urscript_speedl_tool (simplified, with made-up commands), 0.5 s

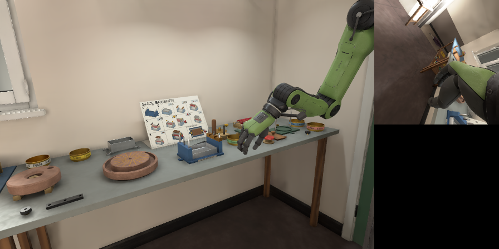R 211 283 718, -19 93 32, -87 -1 -50, 38, tips 16 20 125, 24 73 125, 6 73 125, -10 40 66. Base. Camera 438, -1 25 97, 100 5 0

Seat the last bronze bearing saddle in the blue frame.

speedl(in_tool([0.000, 0.000, 0.000, 0.00, 0.00, 0.00]), a=5)
rq_move(153)
set_thumb([0.000, 0.000, 0.000])
set_index([0.000, 0.000, 0.000])
set_middle([0.000, 0.000, 0.000])
set_ring([0.000, 0.000, 0.000])
set_base([-0.166, 0.000, -0.001])
